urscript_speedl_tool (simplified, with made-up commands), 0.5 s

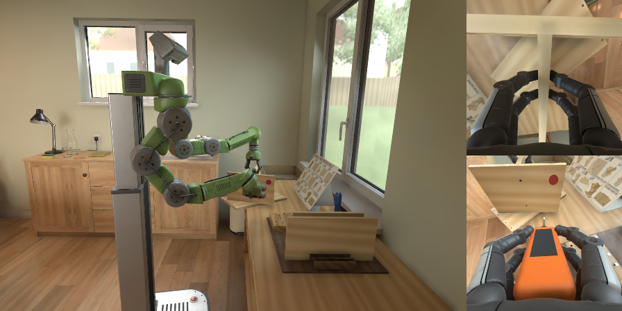R 121 467 1312, 23 53 82, 96 -1 -27, 32, tips 19 -24 146, 18 24 146, -18 26 146, -18 -25 145. L 134 455 1642, 2 100 1, -96 2 27, 7, tips 19 11 145, 18 -12 145, -18 -12 145, -18 11 145. Base. Camera 1362, 0 20 98, 100 -1 0

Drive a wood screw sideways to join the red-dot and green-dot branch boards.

right: speedl(in_tool([-0.096, -0.100, 0.087, 0.01, 0.70, 0.01]), a=5)
right: rq_move(221)
right: set_thumb([0.000, 0.000, 0.000])
right: set_index([0.000, 0.000, 0.000])
right: set_middle([0.000, 0.000, 0.000])
right: set_ring([0.000, 0.000, 0.000])
left: speedl(in_tool([0.000, 0.001, 0.000, 0.00, 0.00, 0.00]), a=5)
left: rq_move(255)
left: set_thumb([0.000, 0.000, 0.000])
left: set_index([0.000, 0.000, 0.000])
left: set_middle([0.000, 0.000, 0.000])
left: set_ring([0.000, 0.000, 0.000])
set_base([0.000, 0.000, 0.000])
